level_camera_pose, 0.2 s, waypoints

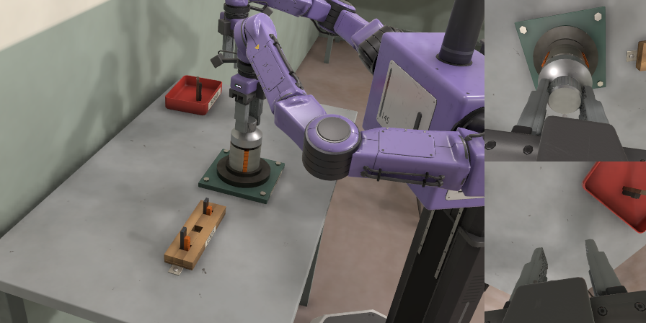R 15 536 1353, 0 100 -1, -52 1 85, 50. L 55 569 1056, 0 100 0, -61 0 -79, 40. Base. Camera 722, 4 54 84, 100 -7 0
R504634588500600499448501585050 L514642514500600500439500421040 B500500500

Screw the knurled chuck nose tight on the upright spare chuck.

L514642514500600500404500473030
